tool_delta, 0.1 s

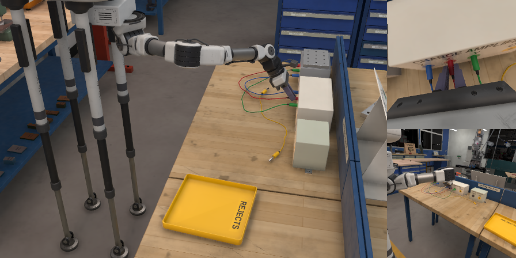R 399 912 1621, 56 82 -13, -22 -1 -97, 13. Base. Camera 971, -1 55 83, 100 1 0

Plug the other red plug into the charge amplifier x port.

R499500500500500500523 B500500500
